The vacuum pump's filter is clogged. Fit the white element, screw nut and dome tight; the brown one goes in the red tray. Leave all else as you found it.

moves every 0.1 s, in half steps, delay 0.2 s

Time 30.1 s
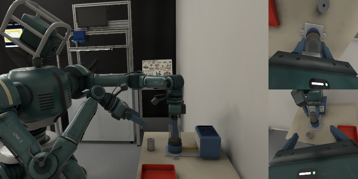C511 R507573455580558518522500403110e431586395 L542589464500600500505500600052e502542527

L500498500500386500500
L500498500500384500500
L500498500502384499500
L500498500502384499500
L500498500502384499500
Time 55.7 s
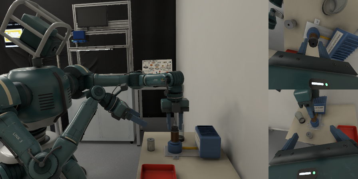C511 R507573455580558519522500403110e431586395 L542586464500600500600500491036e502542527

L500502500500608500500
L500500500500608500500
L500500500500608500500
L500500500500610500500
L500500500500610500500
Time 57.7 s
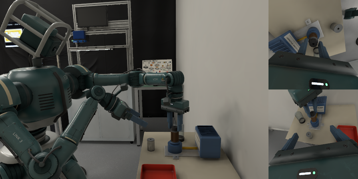C511 R507573455580558518522500403110e431586395 L542586464500600500434500576036e502539527

L500500500500608500500
L500500500500608500500
L500500500500584500500
L500500500500544500500
hold
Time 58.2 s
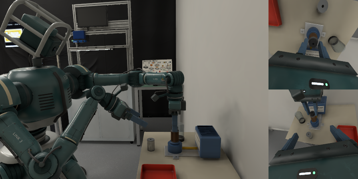C511 R507573455580558519522500403110e431586395 L542586464500600500526500597036e502539527

hold
L500500500500498500464
hold
L500500500500500500500
hold
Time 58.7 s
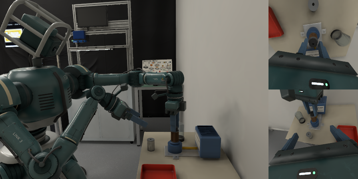C511 R507573455580558518522500403110e431586395 L542586464500600500544500590032e502539527

L500500500500476500500
L500500500500436500500
L500498500500404500500
L500498500500394500500
L500498500500392500500
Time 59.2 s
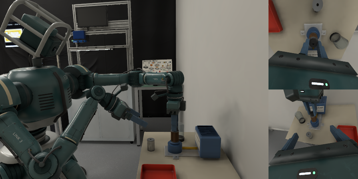C511 R507573455580558518522500403110e431586395 L542586464500600500516500599027e502539527

L500498500500392500500
L500498500502392499500
L500498500502392499500
L500498500500392500500
L500498500500392500500
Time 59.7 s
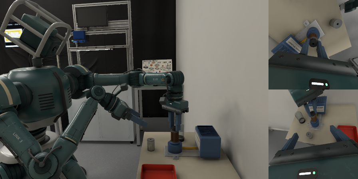C511 R507573455580558518522500403110e431586395 L542585464500600500434500575027e502540527

L500498500502390499500
L500498500502390499500
L500496500500392500500
L500496500500392500500e501494502
L500496500502392499500
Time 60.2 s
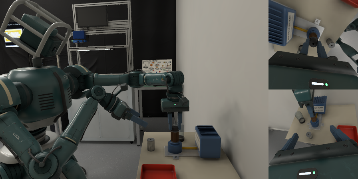C511 R507573455580558518522500403110e431586395 L542585464500600500401500487027e502540527

L502496499502392499500
L502496499502390499500
L502496499501390497500
L503496501501392497500
L503496501501392497500
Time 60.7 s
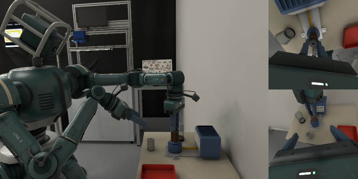C511 R507573455580558518522500403110e431586395 L542585464499600500455500411027e502540527

L503496501502392499500
L503494501502390499500
L503494501502390499500
L501494502502392499500
L501494502502392499500
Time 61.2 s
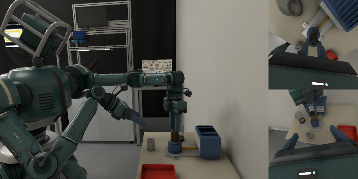C511 R507573455580558518522500403110e431586395 L542585464499600499549500413027e502541527

L501494502502392499500
L501494502502390499500
L501494502502390499500
L501494502502414499500
L500498500500456500500
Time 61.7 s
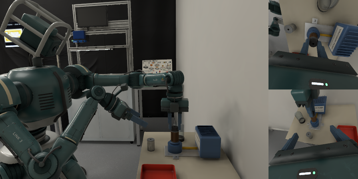C511 R507573455579558518522500403110e431586395 L542585464500600499600500491027e502541527

hold
hold
R507500501 L500498500
R520502504500500500460 L500492500
R539504509499500498460 L502482504501506502500
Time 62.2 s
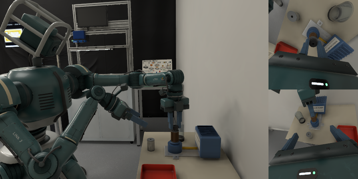C511 R507573455580558518522500403110e431586395 L542584464500600499595500530027e502541527

R556504512499500498460 L502472510500514500500
R571506516501500497460e530466508 L509472529500522500500
R583508519501500497500e534460513 L517478552500526500500
R592508517500500496500 L526486576501528502500
R591508520500500496500 L529492592500528500500
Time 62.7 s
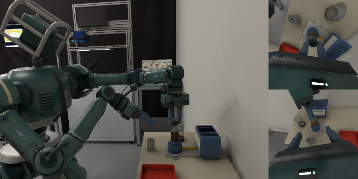C511 R519574457580557519522500403079e435582398 L543579467500600500598500521027e502539529

R581508518500500496500e531462525 L527496589500526500500
R564506515e527458516 L523500573500522500500
R545502508501500497500e518468511 L518498553503518501500
R528502505e511478506 L514498540502514499500
R512502503 L508500527500510500500
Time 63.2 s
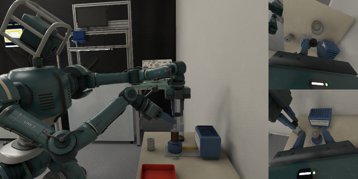C511 R540576462582555518522500402057e444572405 L549577487500600499600500498027e501539543

L506500517500506500500
L502500510500506500500
L503500507
L502500505500502500500
L502500504500502500500
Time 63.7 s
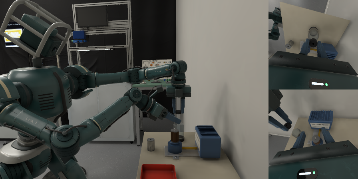C511 R544576462582554519522500402057e445569406 L551577494500600500599500488027e500538547

hold
hold
R500512500
R500526500
R502546499
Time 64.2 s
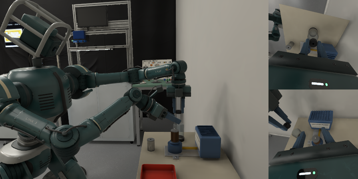C511 R544576462582554519522500402057e445570406 L552577495500600500599500487027e500538547

R502560499
R500560500
R500550500
R500534500
R500518500
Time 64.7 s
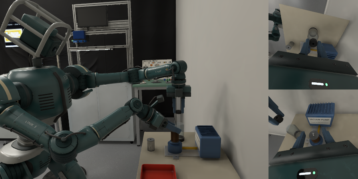C511 R544588462582554518522500402057e443575406 L552577495500600500599500487027e500538547

R500508500
hold
hold
R500500500500500500460
R500500500500500500460
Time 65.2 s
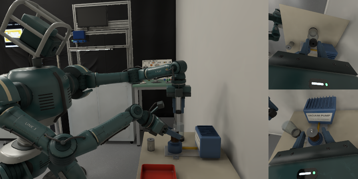C511 R544593462582554518522500402057e442577407 L552577495500600500599500487027e500538547

R500500500500500500460
R500500500500500500460
R500500500500500500461
hold
hold
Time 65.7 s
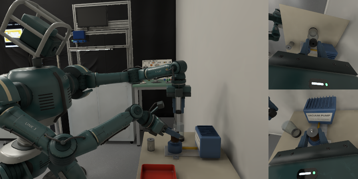C511 R544593462582554518522500402033e442577407 L552577495500600500599500487027e500538547

hold
R500494500
R500486500
R498468501
R498454501
R500438500
R499434498
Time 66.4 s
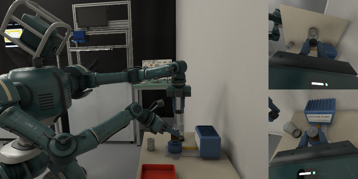C511 R544590462582554518522500402032e442576406 L552577495500600500599500487027e500538547

R495438489
R487456475500502500500
R476486452500504500500
R467510434500506500500
R461530419500506500500
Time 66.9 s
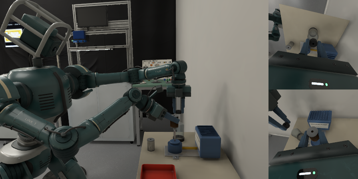C511 R543575460582554518522500402032e444570404 L552577495500600500599500487027e500538547

R456536413500506500500
R455542411500506500500
R456542413501508502500
R457540412501508502500
R457538412500506500500
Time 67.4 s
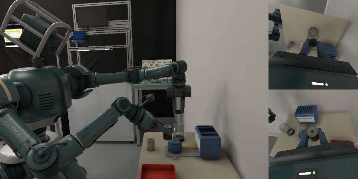C511 R532582440583553514517500401032e433577387 L552577495500600500599500487027e500538547

R457538416500506500500
R461536425500506500500
R472526444500504500500e451502465
R483516464
R493508484
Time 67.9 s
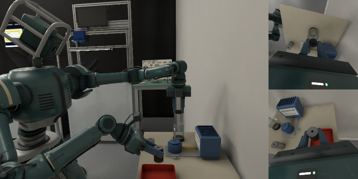C511 R521591418584554509510500401032e415583374 L552577495500600500599500487027e500538547

hold
hold
hold
R504508500
R509520500
R514534502
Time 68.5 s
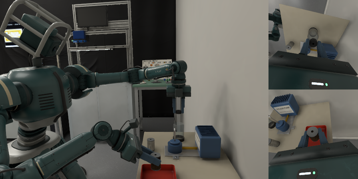C511 R519594413584554508510500400032e411582370 L552577495500600500599500487027e500538547

R516542501
R513538500
R509530500
R503518501
R500512500500502500516
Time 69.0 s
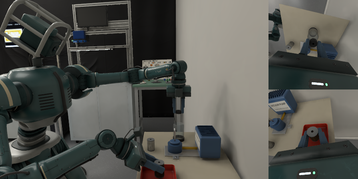C511 R522603413584554508510500400032e412586374 L552577495500600500599500487027e500538547

hold
R500502500500500500500
hold
hold
hold
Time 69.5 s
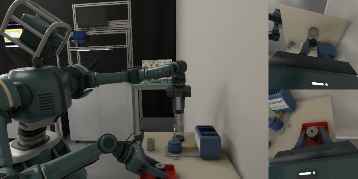C511 R522605413584554508509500400048e411586374 L552577495500600500599500487027e500538547

R500490500
R500478500
R499460503
R497450508500498500508
R493450527500496500500
R488464550500492500500e519488502
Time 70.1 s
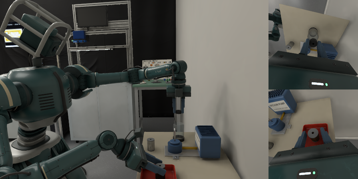C511 R522599414584554508510500400049e413584373 L552577495500600500599500487027e500538547

R482482576500488500500
R477496594500484500500
R472502603500484500500
R472502603500484500500
R471504606500482500500
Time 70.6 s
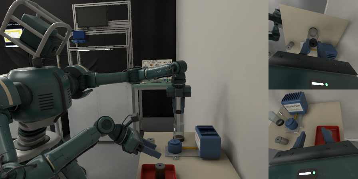C511 R519593428583554515518500402056e417584376 L552577495500600500599500487027e500538547

R474504602500482500500
R474504598500484500500
R476502588500486500500e523506536
R482502566500490500500
R489500543500492500500
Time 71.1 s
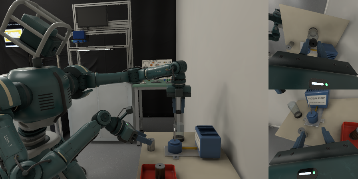C511 R511594457580554528533500406056e424588388 L552577495500600500599500487027e500538547

R494502520
hold
hold
hold
R508508503
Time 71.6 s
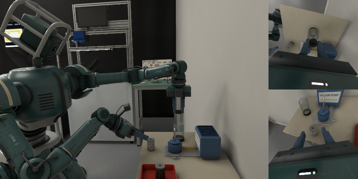C511 R509594465578554532538500407056e425589390 L552577495500600500599500487027e500538547

R514518507
R526532513
R533542515
R533542515
R526534513
R517522508
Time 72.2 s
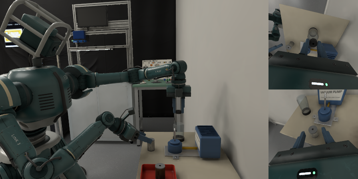C511 R514600467578554532538500407056e426590394 L552577495500600500599500487027e500538547

R511514504
hold
R501502502
hold
R500500500500500500460
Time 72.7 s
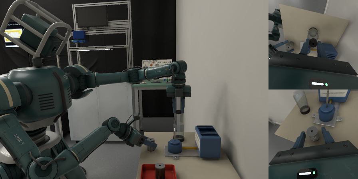C511 R518606469578554532538500407056e427591397 L552577495500600500599500487027e500538547

R500500500500500500460
R500500500500500500460
R500500500500500500460
R500500500500500500464
hold
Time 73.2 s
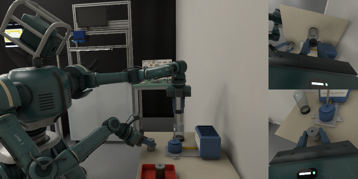C511 R518606469578554532538500407036e427591397 L552577495500600500599500487027e500538547

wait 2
R500488500
R500474500
R505450498500502500500
R512432497500504500500
R527418492500508500500
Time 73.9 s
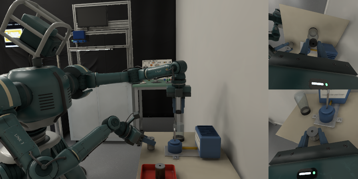C511 R518603469578554532538500407032e428590397 L552577495500600500599500487027e500538547

R544414486500514500500e546450514
R560416481500518500500
R564422482500518500500
R567440483500514500500
R563464484500508500500
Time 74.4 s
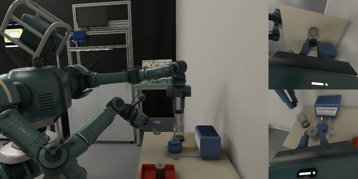C511 R527583467581554524529500404032e438580400 L552577495500600500599500487027e500538547

R555490486500504500500
R543504489e513474505
R528508494e510476498
R514506496e504484494
R504504498e502492495
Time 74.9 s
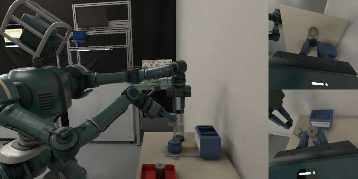C511 R543575463582554518522500402032e445568405 L552577495500600500599500487027e500538547

hold
R502500499
hold
hold
hold
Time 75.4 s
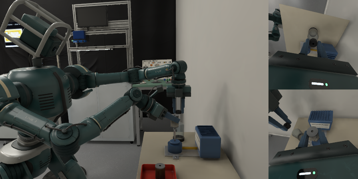C511 R544576462582554519522500402032e446567405 L552577495500600500599500487027e500538547

hold
R498502501
R498504501
R500506500
R503508501
R501510502
R500510500
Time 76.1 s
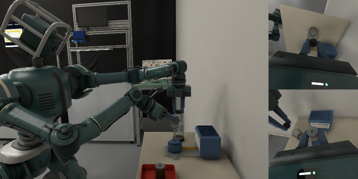C511 R544577462582554519522500402032e445568405 L552577495500600500599500487027e500538547

R500508500
R500506500
R500504500
hold
hold
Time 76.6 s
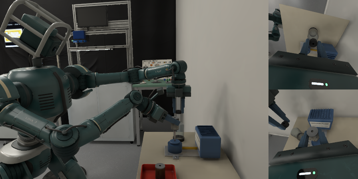C511 R544579462582554519522500402032e445569405 L552577495500600500599500487027e500538547

hold
R500510500
R500522500
R500540500
R500550500
R500566500
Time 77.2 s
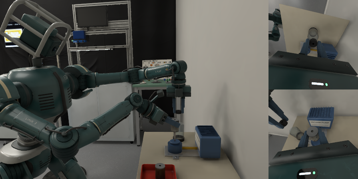C511 R544582462582554519522500402032e445570405 L552577495500600500599500487027e500538547

R502580499
R504586498
R503534501500500504524
R501504502500500500500 L498494501
R501502502
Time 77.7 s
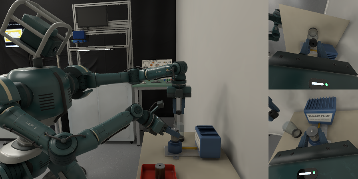C511 R544593462582554519522500402034e442575406 L552578495500600500599500487027e500539547

hold
hold
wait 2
R492494497 L495502489
R480486496 L491502476
R463476491 L485502452500496500500
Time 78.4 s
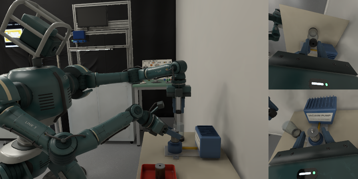C511 R544593462582554519522500402056e442575406 L552577495500600500599500487027e500538547

R446468487500500500540 L480502432500490500500
R432460485501500502540 L472504416500484500500
R421456486499500503540e488502473 L471506412500480500500e506494442
R415456486500500504540e482498460 L474508419500478500500
R411456488500500504535 L479510430500478500500
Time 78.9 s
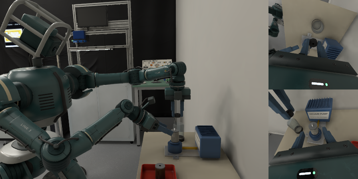C511 R531585460582554519522500402070e437577396 L547578479500600500600500495027e502538536

R413458487498500505500 L482516447500478500500
R423462489498500505500 L489518466499480498500
R442472494 L494514483499482498500
R463482497500500504500 L498508490498486501500
R484490499 L498504496498492501500
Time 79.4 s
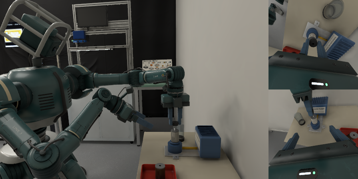C511 R511575457580557518522500402110e434576389 L542581465500600500599500513027e502539527

hold
R500500500
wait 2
L500502500
L500504500
L500506500
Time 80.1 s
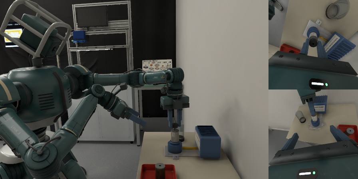C511 R507572456579558518522500402110e434575388 L542582464500600499598500520027e502540527

L500508500
L500510500
L500512500
L500510500
L500508500
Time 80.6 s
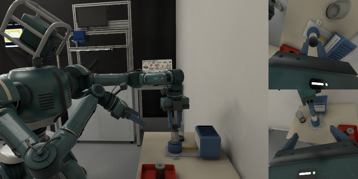C511 R507572456579558518522500402110e434575388 L542584464500600499598500520027e502540527

hold
hold
L500504500502546499500
L500504500502592499500
L500504500500614500500
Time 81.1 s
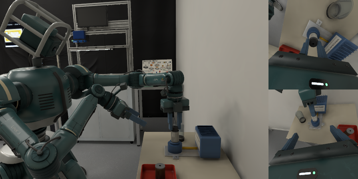C511 R507572456579558518522500402110e434575388 L542585464500600499599500517027e502541527

L500504500500614500500
L500504500500616500500
L500504500500616500500
L500504500500616500500
L500504500500616500500
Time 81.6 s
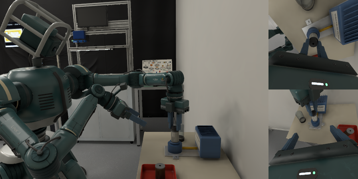C511 R506572456579558518522500402110e434575388 L542585464500600500559500419027e502540527

L500504500500616500500
L500504500500618500500
L500504500501616502500
L500504500501616502500
L500504500500618500500
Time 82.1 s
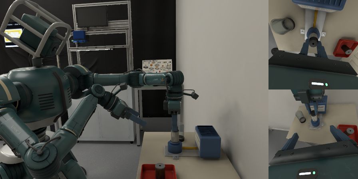C511 R506572456579558518522500402110e434575388 L542585464500600500471500404027e502540527

L500504500500616500500
L500504500500616500500
L500504500500616500500
L500504500501618502500
L500504500501616502500
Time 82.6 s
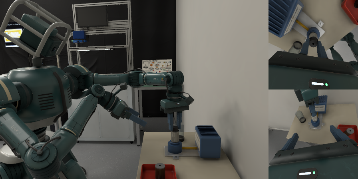C511 R506572456579558518522500402110e434575388 L542585464500600500401500486027e502539527

L500504500500616500500
L500504500501618502500
L500504500501616502500
L500504500501616502500
L500504500501618502500
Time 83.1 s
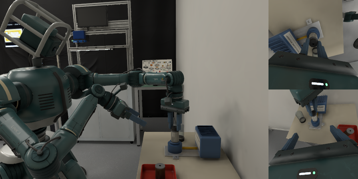C511 R506572456579558518522500402110e434575388 L542585464500600500430500571027e502539527

L500504500501618502500
L500504500501616502500
L500504500501616502500
L500504500501616502500
L500504500501610502500
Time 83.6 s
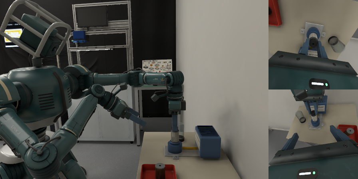C511 R506572456579558518522500402110e434575388 L542585464500600500525500597027e502539527

L500504500500572500500
hold
hold
hold
L500504500500502500510
